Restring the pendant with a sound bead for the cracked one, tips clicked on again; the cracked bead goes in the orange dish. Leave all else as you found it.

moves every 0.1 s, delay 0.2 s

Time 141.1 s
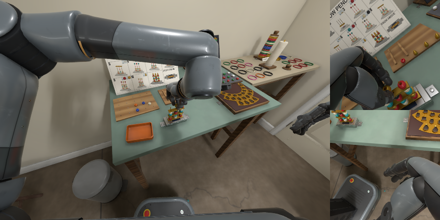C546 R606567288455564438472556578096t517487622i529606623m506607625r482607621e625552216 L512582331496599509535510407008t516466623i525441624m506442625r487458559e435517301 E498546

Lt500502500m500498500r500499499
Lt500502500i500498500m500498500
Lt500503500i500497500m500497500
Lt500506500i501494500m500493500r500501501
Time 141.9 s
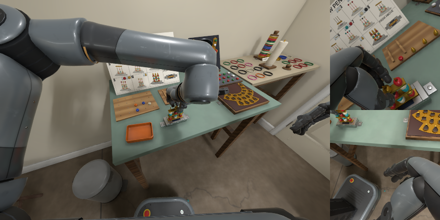C546 R606567288455564438472556578096t517487622i529606623m506607625r482607621e625552216 L512584331496599509535510407022t516473624i525435624m506434625r487459560e436518302 E498546

hold
hold
L500491500r500500501
L500481501
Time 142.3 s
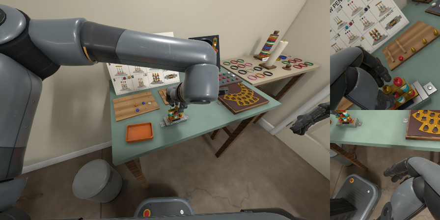C546 R606567288455564438472556578096t517487622i529606623m506607625r482607621e625552216 L512584331496599509535510407024t516473624i525433625m506433625r487460566e436518302 E498546

L499478508
L499482518
L500493531
L500505542
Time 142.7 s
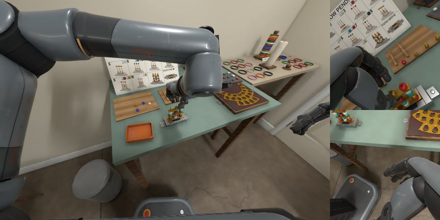C546 R606567288455564438472556578096t517487622i529606623m506607625r482607621e625552216 L512576334496599509535510407024t516473624i525433625m506433625r487460567e434515300 E498546

L499518544
L499526541
L499530537
L500530534
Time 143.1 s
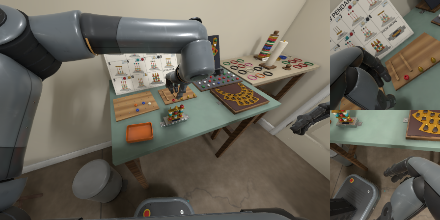C546 R606567288455564438472556578096t517487622i529606623m506607625r482607621e625552216 L512580350496600509535510407024t516473624i525433625m506433625r487460567e437521303 E498546

L500526526
L500521516
L499512507
hold
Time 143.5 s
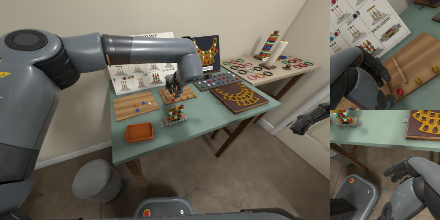C546 R606567288455564438472556578096t517487622i529606623m506607625r482607621e625552215 L512592363496600509535510407024t516473624i525433625m506433625r487460567e440528306 E498546

hold
hold
L500510501t500499500m500501500
L500520501t501495499i500502500m500503499r500500499
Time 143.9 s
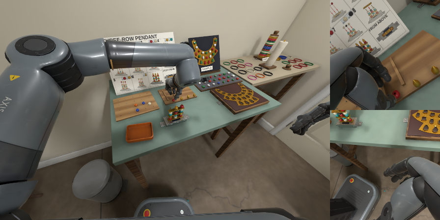C546 R606567288455564438472556578096t517487622i529606623m506607625r482607621e625552216 L511594364496599509535510407024t516473624i525433625m506433625r487460567e440528306 E498546

L499522501t500498500i500501500m500502500r500501500
L499516501501500500500t500497499i500502499m500502499r500500499
L500509500t500501500i500501500m500500501r500500501
Li500500501
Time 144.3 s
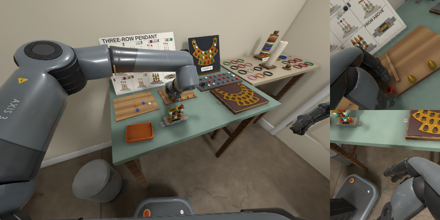C546 R606567288455564438472556578096t517487622i529606623m506607625r482607621e625552216 L511601365496599509535510407019t517471623i525435625m506435624r487460566e440532307 E498546

Li500499501m500499501
Lt500499501i500502500m500502500
L500501500t500497501i499506500m500505500
Lt500496500m500505500
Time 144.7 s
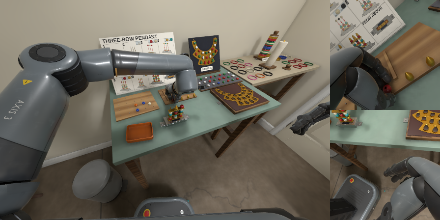C546 R606567288455564438472556578096t517487622i529606623m506607625r482607621e625552216 L511602365496599510535511407020t517471623i525435625m506435625r487460567e441532307 E498546

Lt500494500i499506500m500505500
Lt500494500i499508499m500506500
Li499508499m500505500
Lt500499500i500504499m500501500
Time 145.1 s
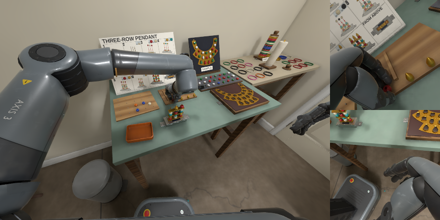C546 R606567288455564438472556578096t517487622i529606623m506607625r482607621e625552216 L511602365496599511535511407011t517467624i525439626m506441625r487460567e441532307 E498546

Lt501494498i500503499m500502499r500500499
Lt501490497i500504498m500503498r500500497
hold
Lt501490497i499506498m500504498r500500497
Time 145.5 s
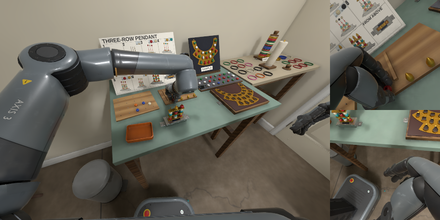C546 R606567288455564438472556578096t517487622i529606623m506607625r482607621e625552216 L511602365496599510535511407008t517466624i524442625m506443625r487460567e441532307 E498546

Lr500500497
hold
Lr500500497
hold
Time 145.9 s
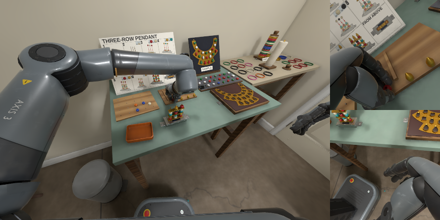C546 R606567288455564438472556578096t517487622i529606623m506607625r482607621e625552216 L511602365496599510535511407007t517465624i525441625m506443625r487460563e441532307 E498546

Lr500500497
L500498500
L500493500
L500485500r500499499
L499478497
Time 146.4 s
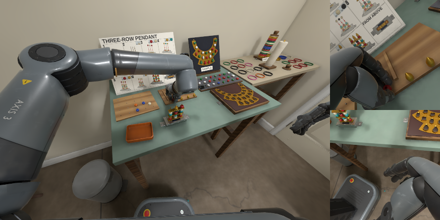C546 R606567288455564438472556578096t517487622i529606623m506607625r482607621e625552216 L511601365496599510535511407007t517465624i525442625m506443625r487460559e441531307 E498546

L498473489
L496471480r500499499
L496469471
L494469465
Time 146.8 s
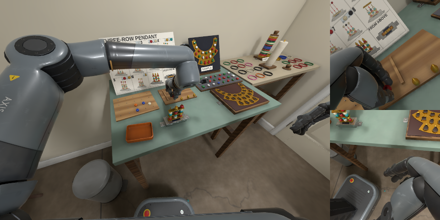C546 R606567288455564438472556578096t517487622i529606623m506607625r482607621e625552216 L511592362496599510535511407007t517465624i525442625m506443625r487459558e438525305 E498546

L494469461
L493472460
L493481458
L493492457
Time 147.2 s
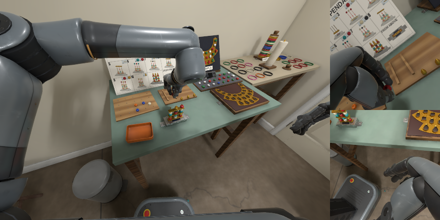C546 R606567288455564438472556578096t517487622i529606623m506607625r482607621e625552216 L508577345497599511535511407007t517465624i525442625m506443625r487458557e432517300 E498546

L494501465
L496506477
L498505489
L500503497
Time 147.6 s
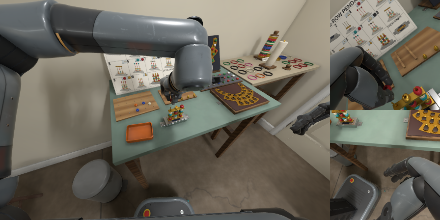C546 R606567288455564438472556578096t517487622i529606623m506607625r482607621e625552216 L506576331496599511535511407007t517465624i524442625m506443625r487458557e429514298 E498546

L500501500499500500500
hold
hold
L500502500
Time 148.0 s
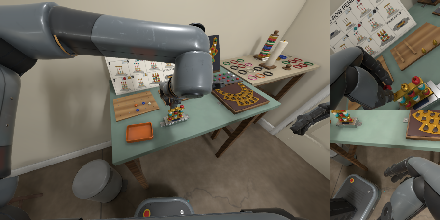C546 R606567288455564438472556578096t517487622i529606623m506607625r482607621e625552216 L506577329496599510535511407007t517465624i525442625m506443625r487458557e429514298 E498546

L500505500
L500506500
L500507500
L500512499
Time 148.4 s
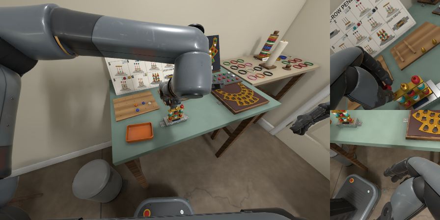C546 R606567288455564438472556578096t517487622i529606623m506607625r482607621e625552216 L506578329496599510535510407007t517465624i525442625m506443625r487458557e429515299 E498546

L500516499t501493498i500505499m500503499
L500511500t500498500i500502500m500501500
Lt500501500i500499500m500499500
Lt500501500
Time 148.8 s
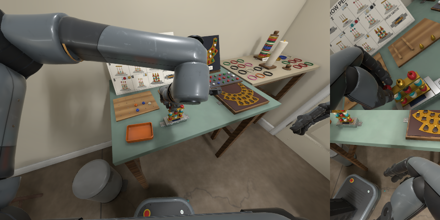C546 R606567288455564438472556578096t517487622i529606623m506607625r482607621e625552216 L506583329496599510535510407007t516465624i525441626m506442625r487458557e430517300 E498546

L500500499t500502499i500498499m500498499
Lt500502500i500498500m500498500
Lt500505500i501493500m500494500r500500501
Lt501506500i501492500m500491500r500501505
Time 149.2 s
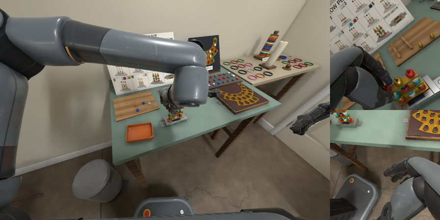C546 R606567288455564438472556578096t517487622i529606623m506607625r482607621e625552216 L506583329496599510535510407011t516467624i525440625m506440625r487458557e430517300 E498546

Li501495499m500494500r500502506
Lr500502506
Lr500501505
hold
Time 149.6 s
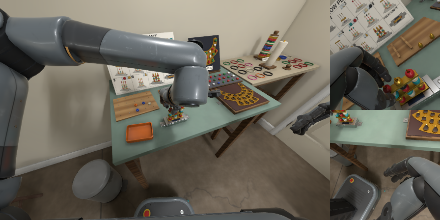C546 R606567288455564438472556578096t517487622i529606623m506607625r482607621e625552216 L506583329496599510535510407024t517473624i525433625m506433625r487460562e430517300 E498546

hold
hold
L500490500t500498500m500501500
L501481501t500494499i500502500m500503499r500499499
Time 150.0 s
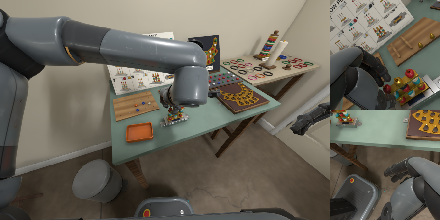C546 R606567288455564438472556578096t517487622i529606623m506607625r482607621e625552216 L506583329496599510535510407024t517473623i525433624m506433625r487460566e430517300 E498546

L506478507t500499500i500500501m500501500r500500501
L512482515t500496499i500502500m500503499r500500499
L521490527t500502500i500501500m500500501r500500501
L528498536
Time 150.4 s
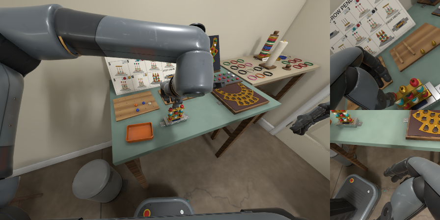C546 R606567288455564438472556578096t517487622i529606623m506607625r482607621e626552216 L508575332496599510535510407020t517470623i525433625m506435624r487460566e431515299 E498546

L531505539m500499500
L531510539t500501501
L530515537
L529519536
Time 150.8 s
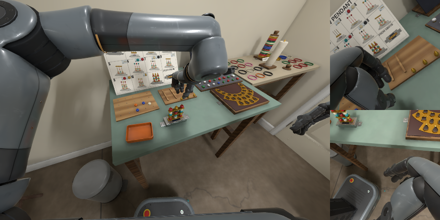C546 R606567288455564438472556578096t517487622i529606623m506607625r482607621e625552216 L521576348496600509535510407021t517472623i525434625m506435624r487460567e445518303 E498546

L528521536
L528522536
L528521535
L527520533
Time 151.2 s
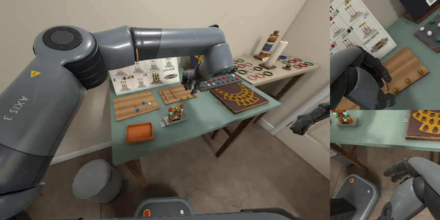C546 R606567288455564438472556578096t517487622i529606623m506607625r482607621e625552216 L533585364496600509535510407021t517472624i525434625m506434624r487460567e461527304 E498546

L520519525
L512517516
L505510508
hold
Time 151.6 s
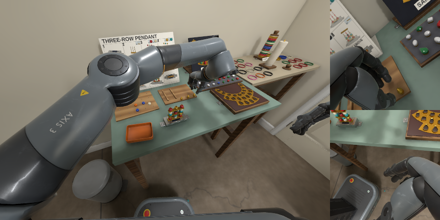C546 R606567288455564438472556578096t517487622i529606623m506607625r482607621e625552216 L542593374496600509535510407021t517472624i525434625m506434624r487460567e475537302 E498546

L500500500
hold
L500501500t500499500i500502500m500502500
L500509501t500495499m500501500r500500499
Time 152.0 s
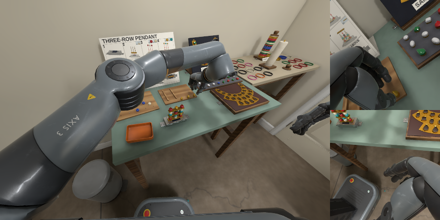C546 R606567288455564438472556578096t517487622i529606623m506607625r482607621e625552216 L542594375496599510535510407021t517472624i525434625m506434624r487460567e476537302 E498546

L499517502t500499500m500501500r500501500
L500518502r500500501
L500515501r500500501
L500509500
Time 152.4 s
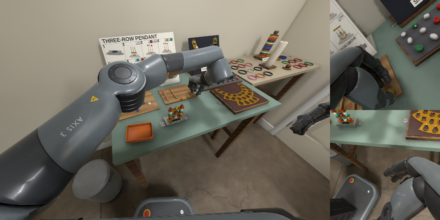C546 R606567288455564438472556578096t517487622i529606623m506607625r482607621e625552216 L542599376496599510535510407017t517470624i525436625m506436624r487460567e477540302 E498546

hold
hold
Lt500496500i500503500m500502500
Lt500494500i500505500m500504500
Li499505500m500504500
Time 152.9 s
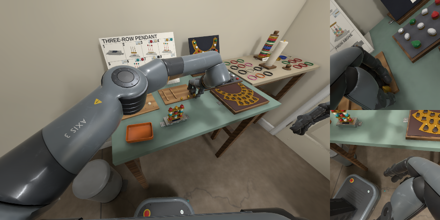C546 R606567288455564438472556578096t517487622i529606623m506607625r482607621e625552216 L542602376496599510535510407017t517470624i525437625m506436624r487460567e477541302 E498546

Lt500494500i499506500m500505500
Lt500495500i499506500m500505500
Li499506500m500505500
Lt500496498i500502499m500501499r500500499
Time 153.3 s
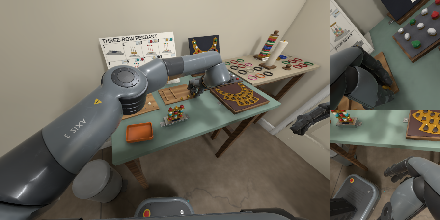C546 R606567288455564438472556578096t517487622i529606623m506607625r482607621e625552216 L542602376496599510535510407006t517464624i524443625m506441625r487460567e477541302 E498546

Lt501492497i500503498m500502498r500500497
Lt501491497
Lt501491498i500504499m500504499r500500497
Lt501492498i500505499r500500497
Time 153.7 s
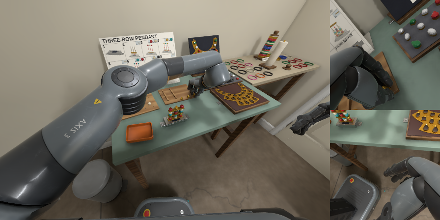C546 R606567288455564438472556578096t517487622i529606623m506607625r482607621e625552216 L542602376496599510535510407004t517463624i524443625m506441624r487460565e477541302 E498546

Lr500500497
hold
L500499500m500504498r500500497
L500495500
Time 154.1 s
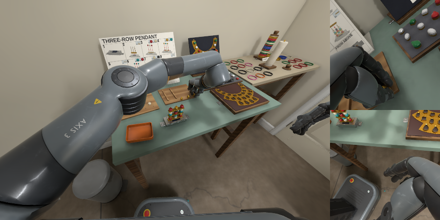C546 R606567288455564438472556578096t517487622i529606623m506607625r482607621e625552216 L542602376496599510535510407004t517463624i524444625m506441625r487460562e477541302 E498546

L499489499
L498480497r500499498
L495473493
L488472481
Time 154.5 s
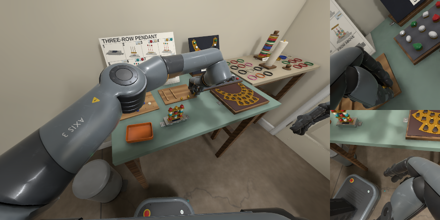C546 R606567288455564438472556578096t517487622i529606623m506607625r482607621e625552216 L542597375496599510535510407004t517463624i524444625m506441625r487460559e476539302 E498546

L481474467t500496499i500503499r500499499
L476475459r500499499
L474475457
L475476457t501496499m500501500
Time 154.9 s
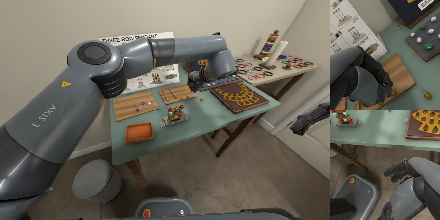C546 R606567288455564438472556578096t517487622i529606623m506607625r482607621e625552216 L535586363497599511535511407000t517458623i524446624m506445623r487458557e462527304 E498546

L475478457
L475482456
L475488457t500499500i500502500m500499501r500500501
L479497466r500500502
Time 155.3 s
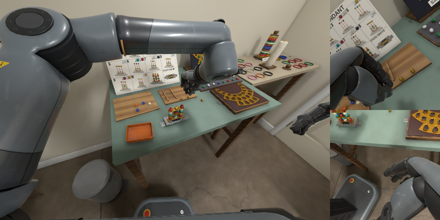C546 R606567288455564438472556578096t517487622i529606623m506607625r482607621e625552216 L524576345497599511535511407000t517457623i524446625m506446623r487458557e447517302 E498546

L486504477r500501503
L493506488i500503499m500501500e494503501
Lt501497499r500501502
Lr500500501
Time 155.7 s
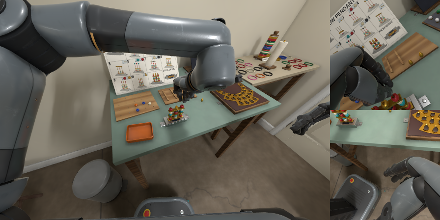C546 R606567288455564438472556578096t517487622i529606623m506607625r482607621e625552216 L518576334497599510535511407000t517458623i524446625m506445624r487459560e441515301 E498546

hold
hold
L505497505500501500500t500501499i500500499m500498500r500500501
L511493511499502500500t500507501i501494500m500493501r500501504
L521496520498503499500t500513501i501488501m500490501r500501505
